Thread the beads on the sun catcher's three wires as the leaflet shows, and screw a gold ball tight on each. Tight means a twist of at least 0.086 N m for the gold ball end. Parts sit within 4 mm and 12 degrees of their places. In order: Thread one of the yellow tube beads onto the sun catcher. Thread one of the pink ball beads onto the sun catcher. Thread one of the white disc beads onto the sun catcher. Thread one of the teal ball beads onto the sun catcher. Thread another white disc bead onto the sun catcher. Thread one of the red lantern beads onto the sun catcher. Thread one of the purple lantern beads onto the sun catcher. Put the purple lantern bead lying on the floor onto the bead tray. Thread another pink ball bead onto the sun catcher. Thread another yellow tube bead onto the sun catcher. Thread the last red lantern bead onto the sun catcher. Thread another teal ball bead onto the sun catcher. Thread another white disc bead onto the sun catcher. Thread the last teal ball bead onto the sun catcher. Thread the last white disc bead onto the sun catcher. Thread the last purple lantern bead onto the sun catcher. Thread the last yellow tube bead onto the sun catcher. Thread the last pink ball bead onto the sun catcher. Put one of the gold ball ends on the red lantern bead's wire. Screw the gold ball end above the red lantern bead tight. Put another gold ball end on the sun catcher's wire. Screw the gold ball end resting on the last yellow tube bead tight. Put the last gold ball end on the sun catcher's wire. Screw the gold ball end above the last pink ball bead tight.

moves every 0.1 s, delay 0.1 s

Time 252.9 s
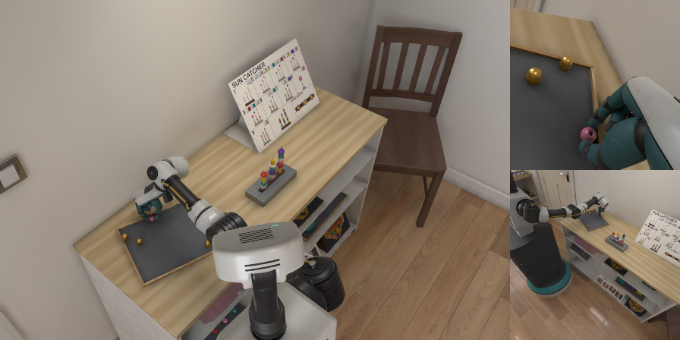C546 R414809495501600493400500493008t515529624i516560626m506543574r490540566l478539560e484758439

R510489502500501500500t500510497i501491497l501501497
R519482506500502501500t501510498i501492498m500500497r500500497
R529478511500504501500m500500497r500500497l501500498
R539477516500505500500m500500497l500500498
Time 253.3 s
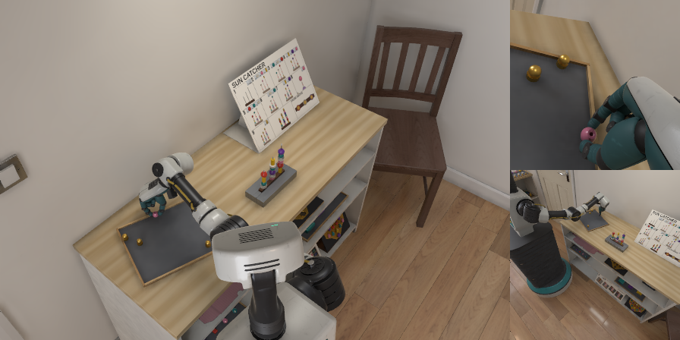C546 R419805497500600493400500495007t515530624i516559625m506544571r490540562l479540556e486762439

R546476519500506500500m500500497r500500497l500500498
R548477520500507499500
R549478520500507499500m500500497r500501497l500501498
R549477521500507500500
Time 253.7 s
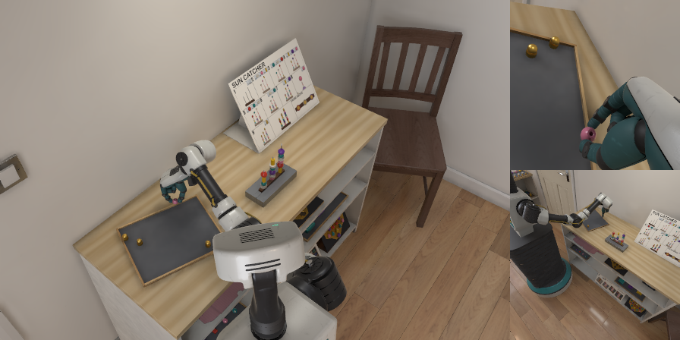C546 R437796505500600494400500504007t515530624i516560626m506544567r490540559l479540554e498769443

R549478521499506500500m500500497r500501498l500501498
R549479521499506500500
R549480521500506500500
R549480521500507500500m500501498r500501499l500501499
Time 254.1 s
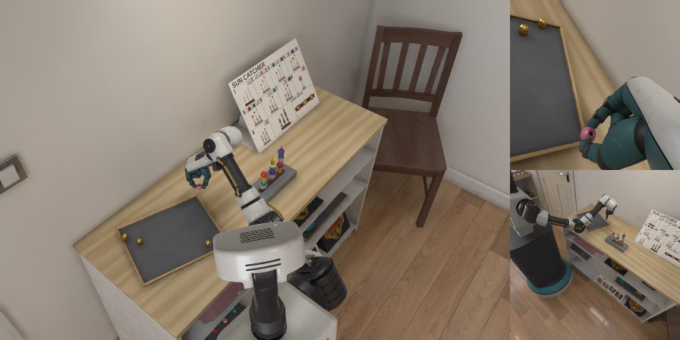C546 R457788514499600493401500513007t515530624i516560626m506544564r490541557l478541552e512770450

R550479521500507500500
R549480521500507500500
R550480521500507500500r500501499
R549480521500507500500
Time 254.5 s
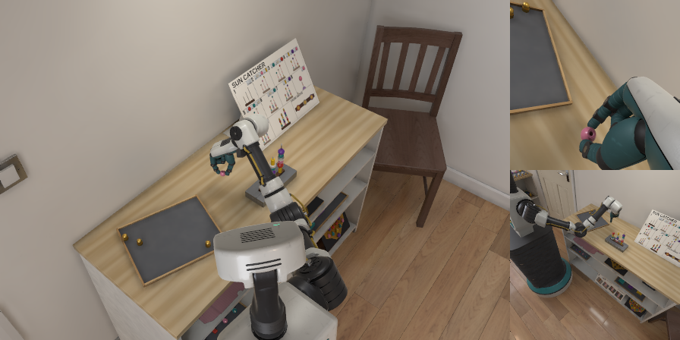C546 R477781523498600494403499523007t515530624i516560626m506545563r490542556l478542551e527767456

R550479521500506499500
R550479521500506500500
R550480521500507500500
R549480521500507500500
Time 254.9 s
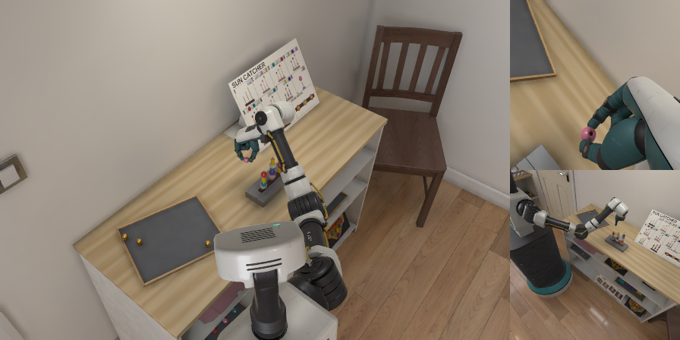C546 R498773531498600493405500531007t515530624i516560626m506545563r490543556l478542551e540760460

R549481520500507500500
R545482518500506500500
R541484516501506499500
R533487513501505499500
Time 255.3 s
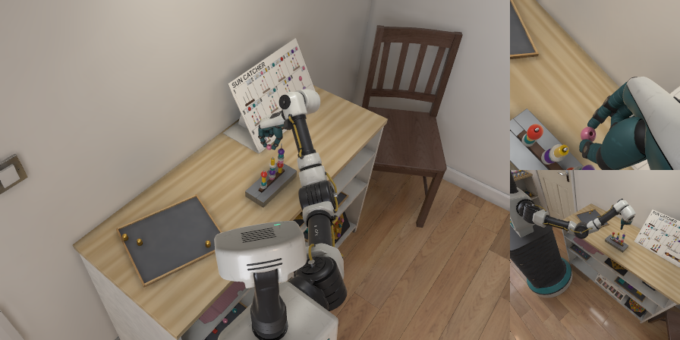C546 R517766540496600493408499540007t515530624i516560626m506545563r490543556l478542551e547750462

R525491509
R516494505500502500500
hold
R502498498
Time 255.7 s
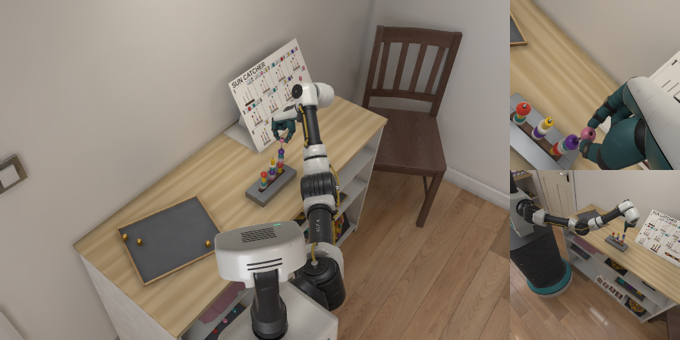C546 R526764544496600493410500544007t515530624i516560626m506545563r490543556l478542551e547742464

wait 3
R499500497
R498502497
R498504497
R499504497
